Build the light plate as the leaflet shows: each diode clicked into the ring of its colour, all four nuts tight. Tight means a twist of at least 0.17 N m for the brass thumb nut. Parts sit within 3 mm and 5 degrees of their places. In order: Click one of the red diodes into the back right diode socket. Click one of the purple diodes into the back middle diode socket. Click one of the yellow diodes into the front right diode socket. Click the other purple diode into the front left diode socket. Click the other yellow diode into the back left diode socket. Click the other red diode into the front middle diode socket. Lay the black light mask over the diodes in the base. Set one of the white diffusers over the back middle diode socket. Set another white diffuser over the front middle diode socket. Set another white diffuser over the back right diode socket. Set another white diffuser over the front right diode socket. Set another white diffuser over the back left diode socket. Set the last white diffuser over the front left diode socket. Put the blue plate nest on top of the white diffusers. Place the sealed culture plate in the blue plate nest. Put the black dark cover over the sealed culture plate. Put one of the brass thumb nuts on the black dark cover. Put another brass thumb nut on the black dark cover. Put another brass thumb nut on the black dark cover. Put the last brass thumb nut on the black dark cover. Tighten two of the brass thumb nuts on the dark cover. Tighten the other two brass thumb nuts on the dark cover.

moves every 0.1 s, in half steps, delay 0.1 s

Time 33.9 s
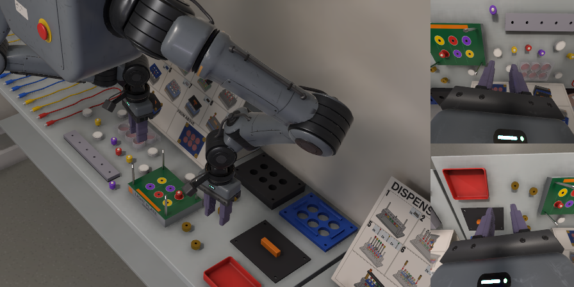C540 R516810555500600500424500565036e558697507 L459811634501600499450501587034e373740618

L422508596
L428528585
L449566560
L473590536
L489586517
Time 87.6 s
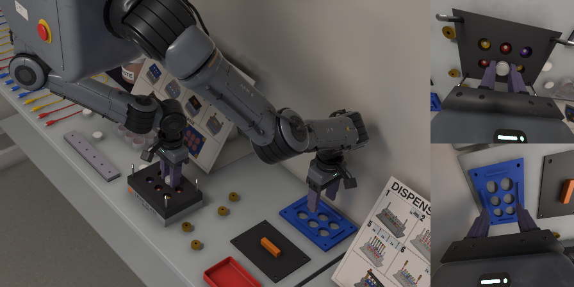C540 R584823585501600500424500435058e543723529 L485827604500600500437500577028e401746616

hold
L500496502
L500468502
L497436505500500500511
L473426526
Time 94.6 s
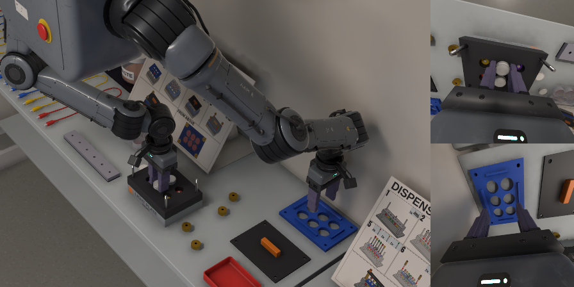C540 R584823585501600500424500435058e543723529 L478826598500600500437500577029e396746615

L500508500
hold
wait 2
L500504500
L500500500500500500515
L500500500500500500506
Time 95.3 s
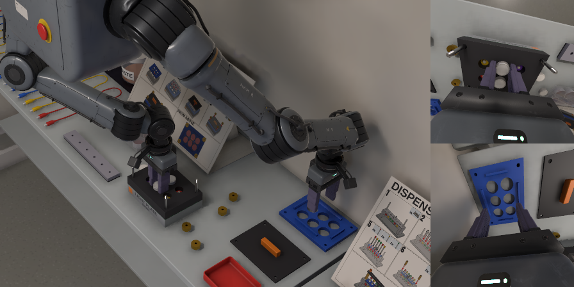C540 R584823585500600500424500435058e543723529 L478827598500600500436500577029e396745614

hold
hold
hold
hold
L498496502500500500510
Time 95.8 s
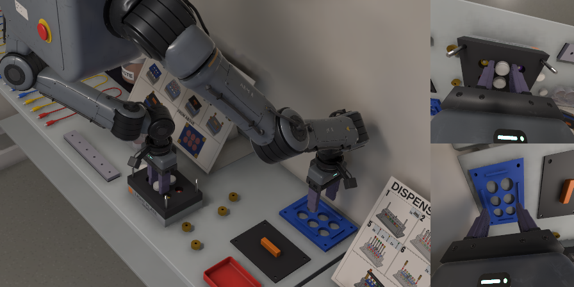C540 R584823585501600500424500435058e543723529 L478827598500600500437500577035e396745614

L494474509
L485454524
L464464561
L442488592
L430500605
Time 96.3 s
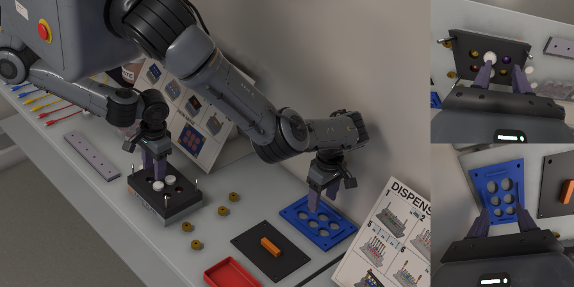C540 R584823585501600500424500435058e543723529 L472820608500600500437500577045e390745620

L432502604
L437500606
L437500606
L435502608
L433502608
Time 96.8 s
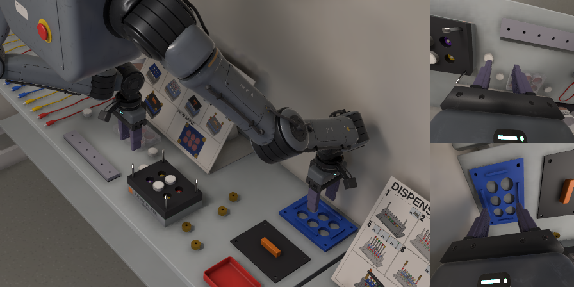C540 R584823585500600500424500435058e543723529 L456820634500600499437500577045e373739609

L433500608
L433500608
L433502608
L433502606
L433500606
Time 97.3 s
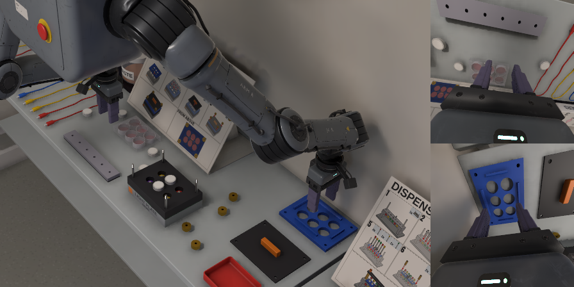C540 R584823585501600500424500435058e543723529 L435820666500600499437501577045e384738595

L435502606
L440518601
L445538587
L466554552
L486558519
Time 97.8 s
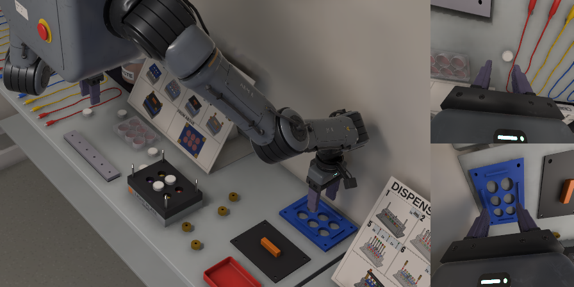C540 R584823585501600500424501435058e543723529 L420825690500600499437501577045e399744606

L498538500
L500512500
hold
hold
L498514500
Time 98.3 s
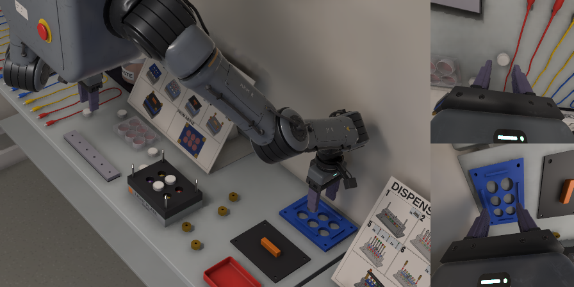C540 R584823585501600500424500435058e543723529 L418833692500600500437500577045e398745611

L496528501
L498532498e502502508
L500526498502500500460e503502505
L502516500502500500460e501500504
L500504502500500502460e501500504
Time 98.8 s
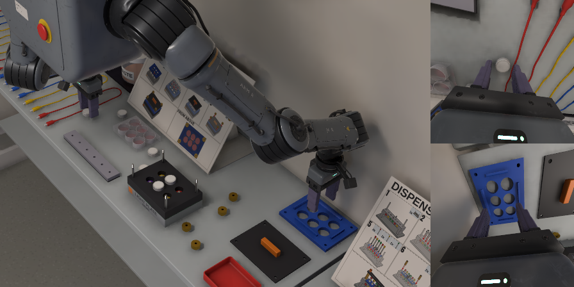C540 R584823585501600500424500435058e543723529 L417839692500600500436500577045e398746613

L500500502e500500502
hold
L500500498500500500470
hold
hold
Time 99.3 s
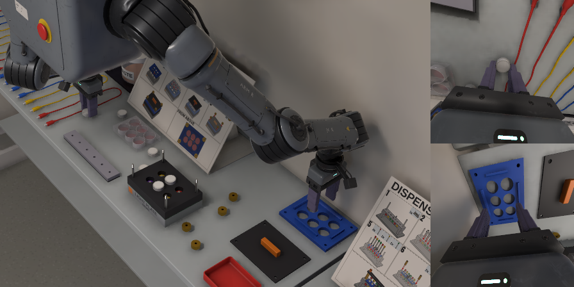C540 R584823585501600500424500435058e543723529 L417840692499600501437499577029e398746613

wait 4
Le519502494
Le533502491
Le533500493
L500484500
L498452500
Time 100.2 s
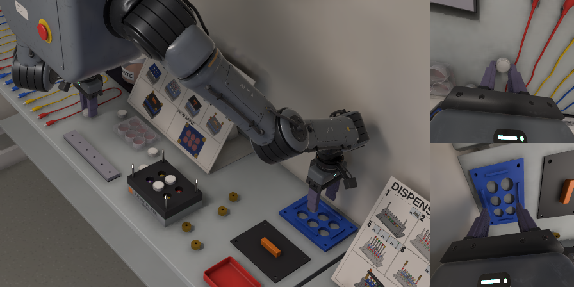C540 R584823585501600500424500435058e543723529 L418840692500600500437500577029e403746612

L498418498
L500394500
L512390487498502498500
L532406458498508498500
L553436431500516500500
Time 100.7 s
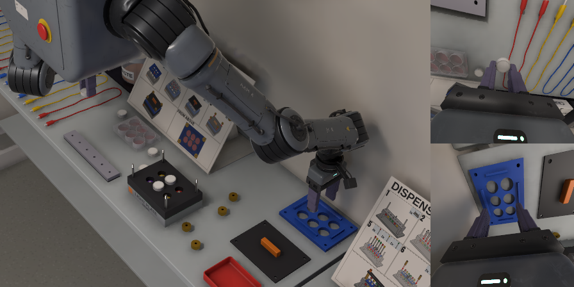C540 R584823585500600500424500435058e543723529 L418820692499600501437499577029e402744604

L567472412500522500500
L576494404498522500500
L579500401498522500500
L579502401500524498500
L579502399500524498500
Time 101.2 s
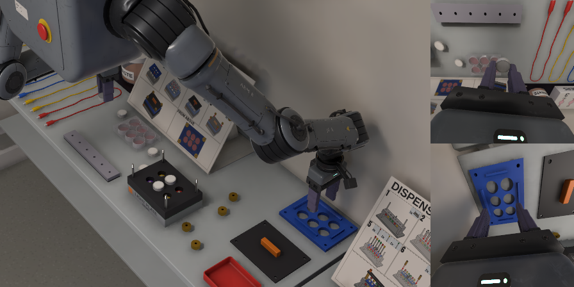C540 R584823585500600500424500435058e543723529 L436808669499600501452499588029e384739596

L580502397498524498500
L579502399498524498500
L579502399498524498500
L577502400498524498500
L577502400498524500500
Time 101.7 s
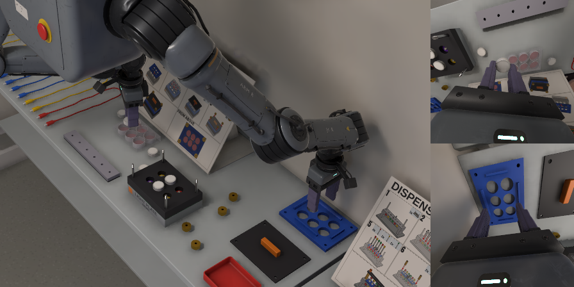C540 R584823585501600500424500435058e543723529 L458809642500600501473499596029e373739614

L577502400498522500500
L577502402500522500500
L579502399500524498500
L577502402498524498500
L575502400498524500500
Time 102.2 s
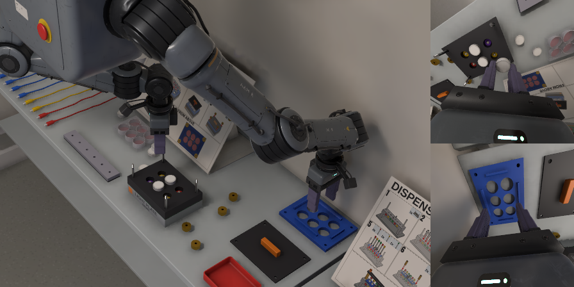C540 R584823585501600500424500435058e543723529 L479809615500600501495499600029e390745627

L564512417500520500500
L539532453500510500500
L514540481498504500500
L503526495
L500508500
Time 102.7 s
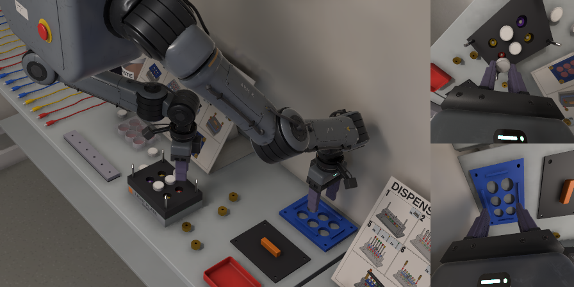C540 R584823585501600500424500435058e543723529 L493815597500600500509500600029e407747622

L500502500
hold
hold
hold
L500520502
L500538500502500500500
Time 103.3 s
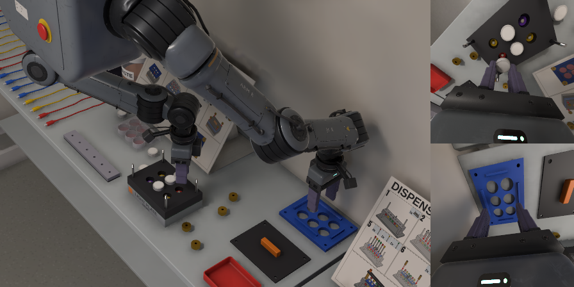C540 R584823585501600500424500435058e543723529 L493816597500600500509500600029e407746622

L500536500
L502528500
L502522500
L500518500e501500487
L500516500e499500488
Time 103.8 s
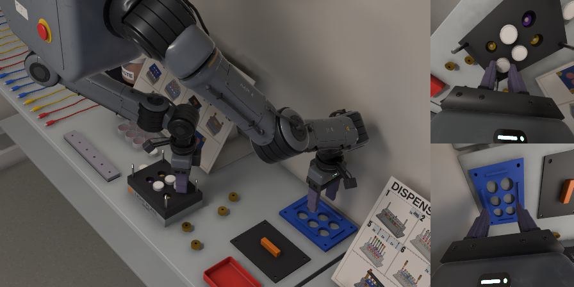C540 R584823585501600500424500435058e543723529 L493824597500600501509499600029e409746621

L500516500
hold
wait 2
L500504502
L500502502500500500514
L500500502500500500506
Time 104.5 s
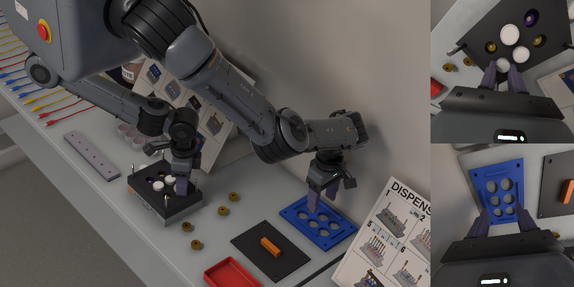C540 R584823585500600500424500435058e543723529 L493827597500600500509500600029e410746619

hold
hold
hold
hold
L500496500
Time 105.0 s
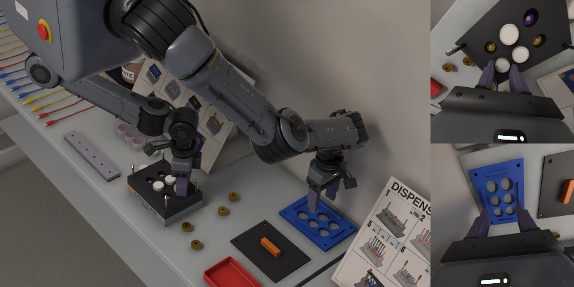C540 R584823585501600500424500435058e543723529 L494827597500600500509500600035e410746619

L500472500
L497446503500500500510
L479432519500502500500
L461432539500504500500
L442458562500504500500
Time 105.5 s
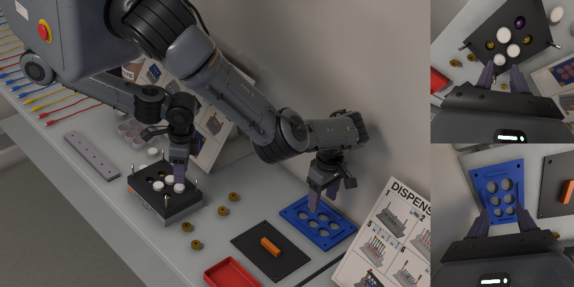C540 R584823585501600500424500435058e543723529 L492816598500600500510500600037e406747623

L430486574500506500500
L423500580500506502500
L423506580500506502500
L427518579500506500500
L433534571500506500500
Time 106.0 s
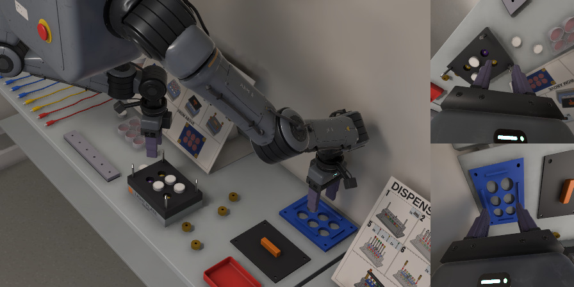C540 R584823585500600500424500435058e543723529 L471812620500600500516500599045e384744626

L457564548
L480588523502502500500
L494584509
L497562505
L500532500
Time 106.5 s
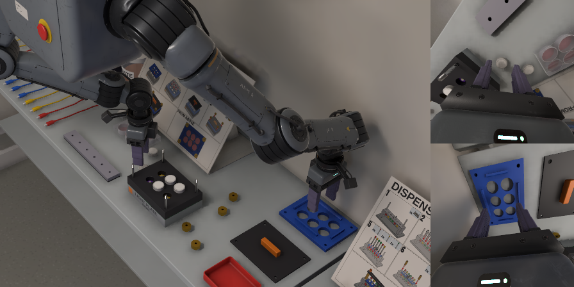C540 R584823585501600500424500435058e543723529 L463831629500600500518500598045e378742621

hold
L500500500
hold
L500502500
L500514498498500500500
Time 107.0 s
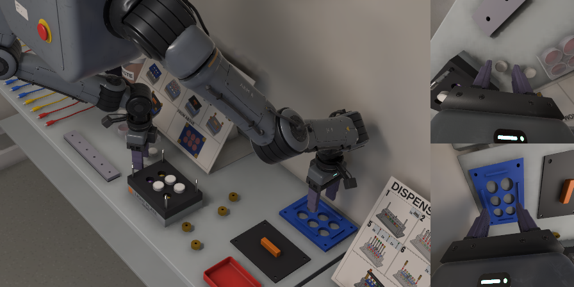C540 R584823585500600500424500435058e543723529 L463833629501600501518499598045e380743621

L500528498498500502500
L500532500
L502526502500500500460
L500514500500500500460
L500504500500500500460
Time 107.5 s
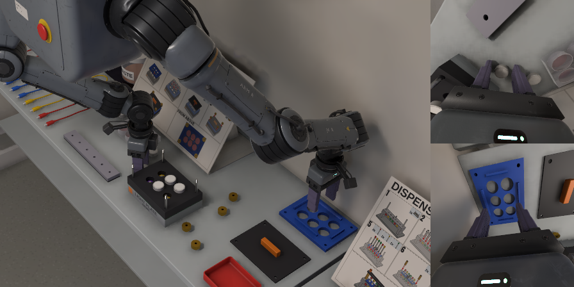C540 R584823585501600500424500435058e543723529 L463839629499600500518500598045e383743620

L500500500500500500462
hold
hold
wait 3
L500468500
L500434500
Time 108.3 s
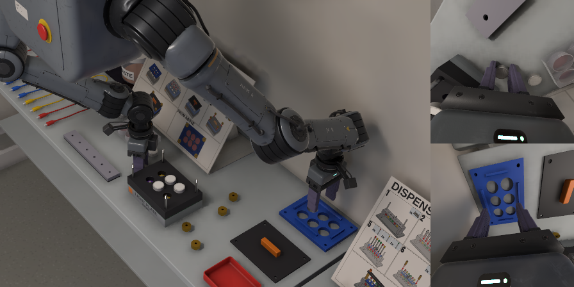C540 R584823585501600500424500435058e543723529 L463839629499600500518500598028e383744620

L498408500
L500396498
L506404489500496500500
L510426478500488500500
L517452466500466500500
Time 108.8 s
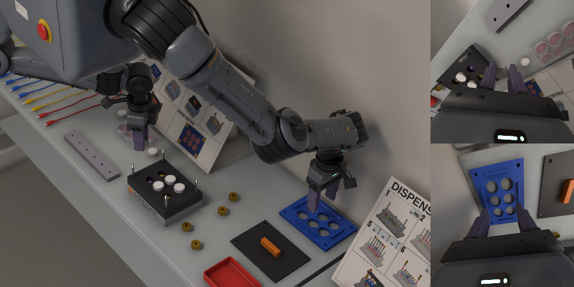C540 R584823585500600500424500435058e543723529 L464814627500600500515500599028e375741621

L522474459500444502500
L524488450498434500500
L527496443498432500500
L528500439500434500500
L530500440500434500500
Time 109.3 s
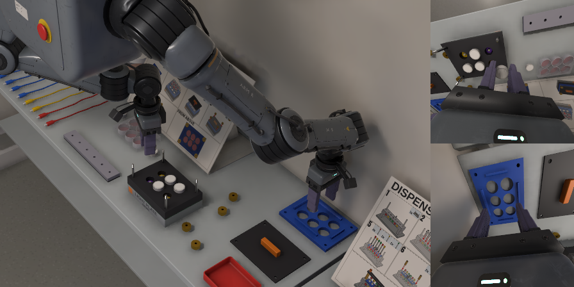C540 R584823585501600500424500435058e543723529 L469809616500600499467500594028e381743627

L530502440500434500500
L530502438500434500500
L530500440500434500500
L528500441500434500500
L527506443500434498500
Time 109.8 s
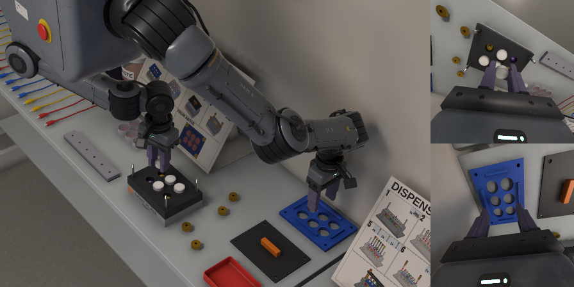C540 R584823585501600500424500435058e543723529 L478809599500600500418500557028e396746628

L524514452500440498500
L514526468500464500500
L507534486
L501526496
L500512498
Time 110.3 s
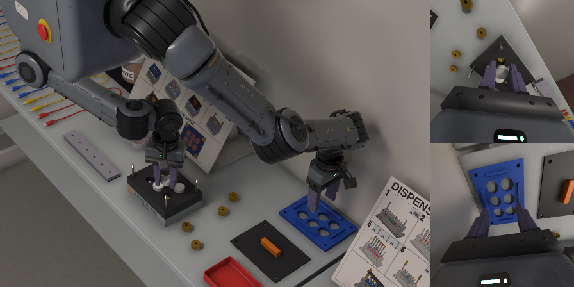C540 R584823585501600500424500435058e543723529 L483815589500600500402500518028e404747619

hold
hold
hold
L502518502
L505536503
L502536502
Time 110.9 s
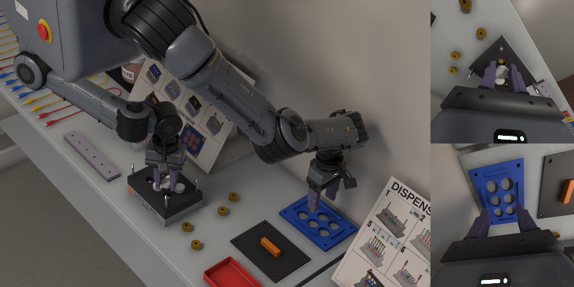C540 R584823585501600500424500435058e543723529 L483818589500600500402500519028e403746616

L500530502
L500524500
L500518498
L500514500
L500512502
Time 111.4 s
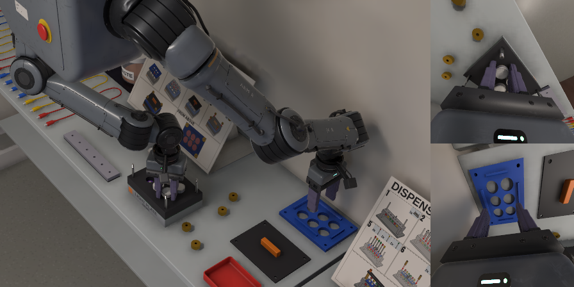C540 R584823585501600500424500435058e543723529 L483826589500600500402500519028e403746610

L500508500
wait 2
L500502500
L500500502500498500515
L500500502500498500507
hold
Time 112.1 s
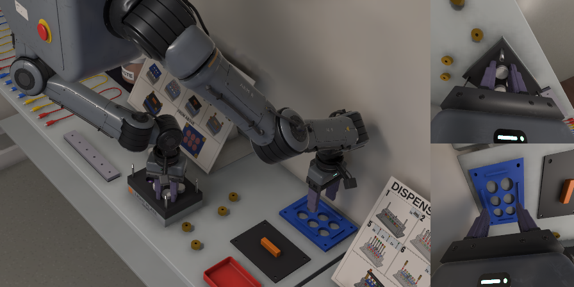C540 R584823585500600500424500435058e543723529 L483827589500600500402500518028e403745609

hold
hold
hold
L500494500
L500466500
L499436506500502500510
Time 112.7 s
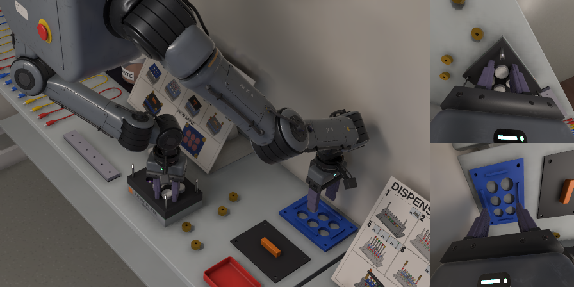C540 R584823585501600500424500435058e543723529 L484826589500600500402500518035e403745609

L487428535500508500500
L470436568500514500500
L457462595500518502500
L454488610500520502500
L453500614500522500500
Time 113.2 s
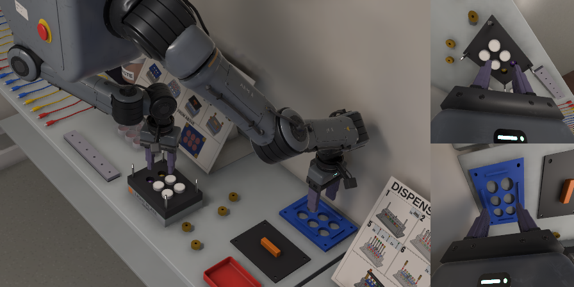C540 R584823585500600500424500435058e543723529 L478811602500600500404500527045e396746627

L453502614500524500500
L455502614500524500500
L455502616500522500500
L453502616502522500500
L453502616502522500500
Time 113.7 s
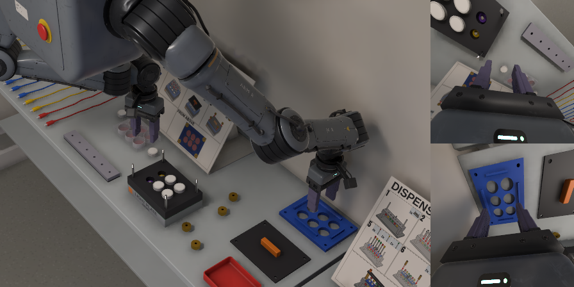C540 R584823585500600500424500435058e543723529 L465811634500600499412501547045e379742617

L453502616502522502500
L455502614502522502500
L453502614500522500500
L453502614500522500500
L455506614502524500500
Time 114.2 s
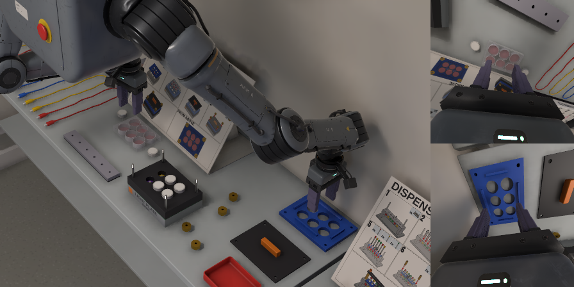C540 R584823585501600500424500435058e543723529 L451811665500600499424501565045e386742605

L458520609502522500500
L470556580502516500500
L484590548
L492592520500502502500
L499572506
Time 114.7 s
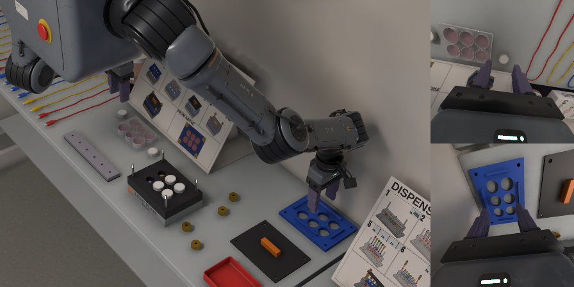C540 R584823585501600500424501435058e543723529 L442823689501600499436501577045e401746612

L500540500
hold
L500502500
hold
L502502500
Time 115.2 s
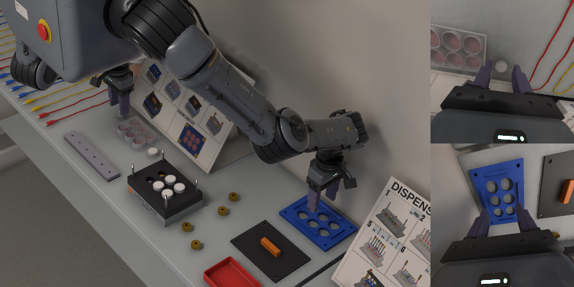C540 R584823585501600500424500435058e543723529 L441833690500600500436500577045e402746615

L502514500502500500500
L502528502
L502530502
L502524502500500500460
L500514500500502500460
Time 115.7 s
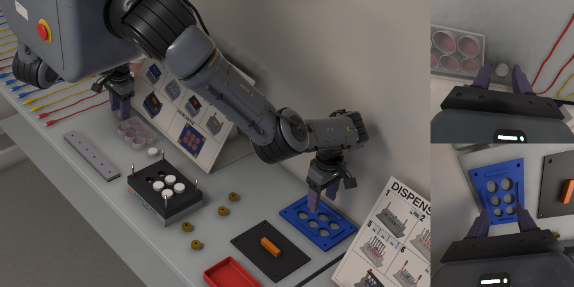C540 R584823585501600500424500435058e543723529 L442839690500600500436500577045e403746617

L500506500500502500460
hold
L500500500500500500460
hold
hold
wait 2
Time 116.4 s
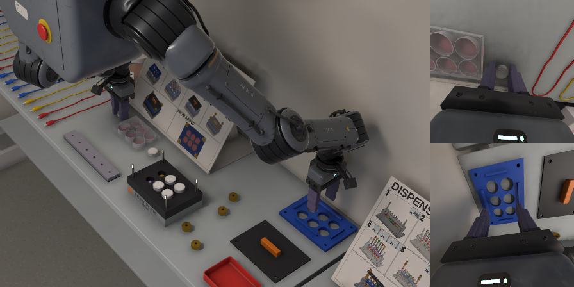C540 R584823585501600500424500435058e543723529 L442840690500600500437500577029e403746618

L500468500
L500432500
L500406500
L503394495
L513398473500506500500
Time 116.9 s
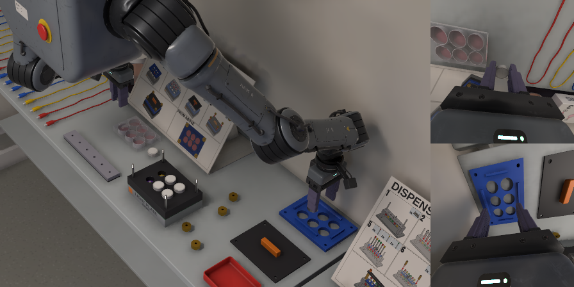C540 R584823585500600500424500435058e543723529 L442824690500600501437500577029e400746613

L523416446500512500500
L534452419498520500500
L545482403498526500500
L549498393498528500500
L546502392500528498500
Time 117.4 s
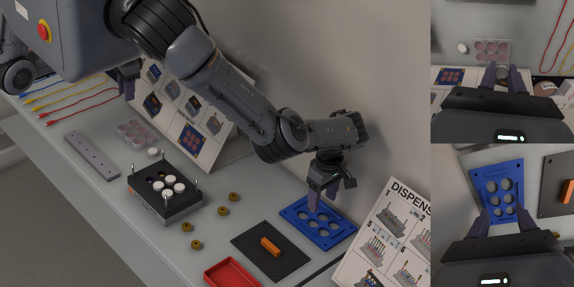C540 R584823585500600500424500435058e543723529 L449809674500600501448499585029e389743606

L548502391500528498500
L548502390498528500500
L548502391498528500500
L548502391498526498500
L548502391498526498500
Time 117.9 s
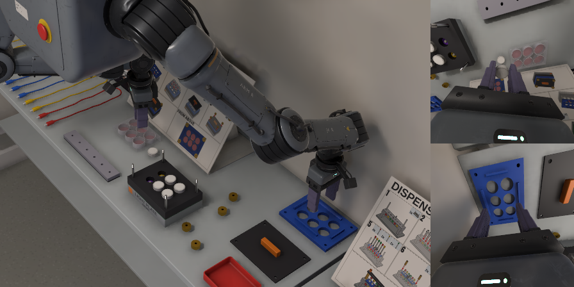C540 R584823585501600500424500435058e543723529 L463809642500600501474499597029e377741615

L548502391498528500500
L549504393500528500500
L544510401500526500500
L529526435498518500500
L514538470
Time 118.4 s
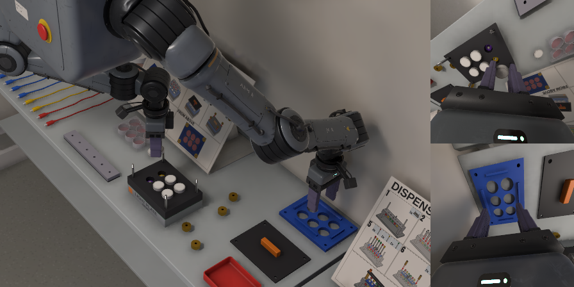C540 R584823585501600500424500435058e543723529 L476811614500600501499499600029e386744628

L504530491
L503512497
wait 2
L500500500
hold
L500504500
